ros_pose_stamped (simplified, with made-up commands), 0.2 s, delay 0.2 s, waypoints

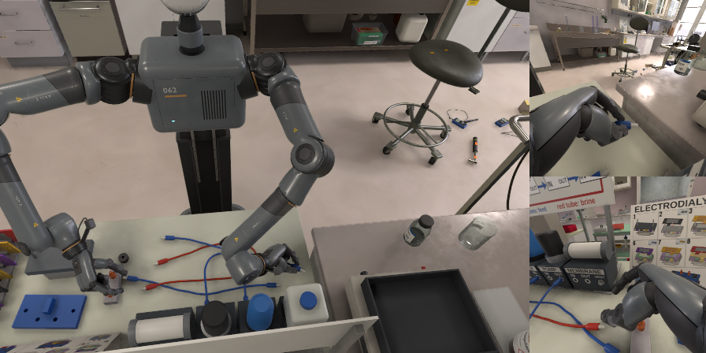R 490 -266 953, 6 68 -74, 100 -9 0, 19, tips 26 20 124, 26 72 125, 6 40 65, -13 38 59. L 491 253 913, 25 60 -76, 94 -35 3, 0, tips 21 -38 124, 25 -62 126, 6 -40 65, -13 -38 59. Base. Camera 918 36 1937, -61 14 -78, 15 99 6
right_pose: {position: {x: 0.4897, y: -0.2658, z: 0.9533}, orientation: {x: -0.688, y: -0.628, z: -0.269, w: 0.245}}
right_gripper: {position: 0.0192}
right_thumb: {thumb_x: 0.0259, thumb_y: 0.0204, thumb_z: 0.1241}
right_index: {index_x: 0.0258, index_y: 0.0719, index_z: 0.1247}
right_middle: {middle_x: 0.0056, middle_y: 0.0402, middle_z: 0.0646}
right_ring: {ring_x: -0.0130, ring_y: 0.0377, ring_z: 0.0590}
left_pose: {position: {x: 0.4907, y: 0.2534, z: 0.9130}, orientation: {x: -0.768, y: -0.539, z: -0.293, w: 0.187}}
left_gripper: {position: 0.0000}
left_thumb: {thumb_x: 0.0211, thumb_y: -0.0379, thumb_z: 0.1237}
left_index: {index_x: 0.0248, index_y: -0.0621, index_z: 0.1259}
left_middle: {middle_x: 0.0056, middle_y: -0.0400, middle_z: 0.0649}
left_ring: {ring_x: -0.0130, ring_y: -0.0376, ring_z: 0.0591}
base: {forward: 0.0000, left: 0.0000, turn_left: 0.000}

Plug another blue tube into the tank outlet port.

right_pose: {position: {x: 0.4899, y: -0.2657, z: 0.9531}, orientation: {x: -0.688, y: -0.628, z: -0.269, w: 0.246}}
right_gripper: {position: 0.0184}
right_thumb: {thumb_x: 0.0260, thumb_y: 0.0205, thumb_z: 0.1240}
right_index: {index_x: 0.0261, index_y: 0.0715, index_z: 0.1251}
right_middle: {middle_x: 0.0056, middle_y: 0.0403, middle_z: 0.0645}
right_ring: {ring_x: -0.0127, ring_y: 0.0377, ring_z: 0.0589}
left_pose: {position: {x: 0.5062, y: 0.2473, z: 0.9111}, orientation: {x: -0.834, y: -0.429, z: -0.328, w: 0.111}}
left_thumb: {thumb_x: 0.0235, thumb_y: -0.0548, thumb_z: 0.1173}
left_index: {index_x: 0.0238, index_y: -0.0491, index_z: 0.1218}
left_middle: {middle_x: 0.0056, middle_y: -0.0390, middle_z: 0.0657}
left_ring: {ring_x: -0.0127, ring_y: -0.0376, ring_z: 0.0598}
base: {forward: 0.0002, left: 0.0000, turn_left: 0.001}
